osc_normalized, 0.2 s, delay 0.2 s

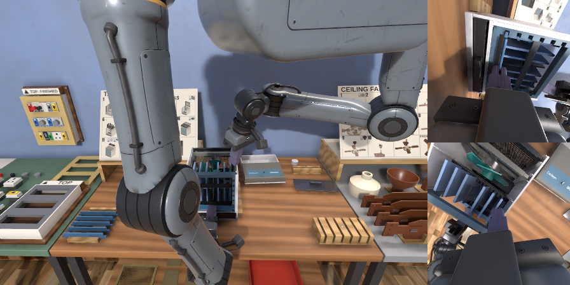R 305 -24 205, 24 9 -97, 36 -93 0, 0. L 258 77 64, 90 -45 0, 0 0 100, 3. Base. Camera -309 277 608, 84 -32 -44, -36 -93 -3

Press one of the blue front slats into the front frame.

[0.000, 0.000, 0.000, 0.000, 0.000, 0.000, 1.00, 0.029, -0.018, 0.001, -0.001, -0.001, 0.041, 1.00, 0.000, 0.000, 0.000]
